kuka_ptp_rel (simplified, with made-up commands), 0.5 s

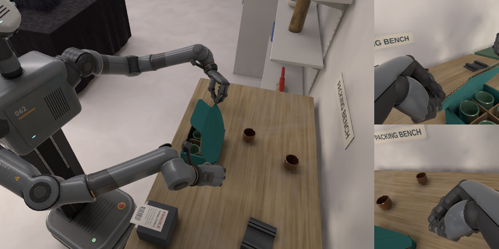R joints 69 12 -53 59 72 -45 51, 687 187 180, -27 66 -70, 96 27 -11, 0, tips 16 42 123, 24 53 125, 6 52 124, -13 41 61. L joints 1 56 26 85 101 -70 -15, 541 511 188, 20 -59 -78, -96 5 -28, 0, tips 16 -42 120, 24 -51 125, 6 -51 124, -13 -42 60. Torso joints 649. Base. Camera 871 -308 941, -35 60 -72, 86 50 0

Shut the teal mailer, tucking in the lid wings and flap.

R: PTP_REL {A1 -0.06, A2 0.11, A3 0.00, A4 0.22, A5 -0.07, A6 -0.02, A7 0.11}
L: PTP_REL {A1 15.78, A2 5.28, A3 -11.03, A4 -20.40, A5 -3.59, A6 -5.39, A7 10.26}
L: GRIP(2.2)
L: SET_thumb({thumb_x -2.0, thumb_y 15.4, thumb_z 4.7})
L: SET_index({index_x 0.3, index_y -8.5, index_z 3.4})
L: SET_middle({middle_x 0.0, middle_y -5.6, middle_z 3.1})
L: SET_ring({ring_x 0.1, ring_y 1.7, ring_z 6.2})
